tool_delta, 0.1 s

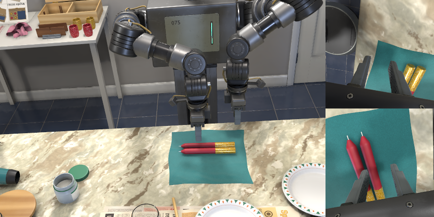R 37 933 1085, 0 100 -1, 7 1 100, 41. L 182 918 1139, 0 100 0, -7 0 -100, 34. Base. Camera 987, -6 60 80, 100 10 0

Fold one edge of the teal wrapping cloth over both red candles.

R535540502499499500493 L483500512500500500500 B500500500
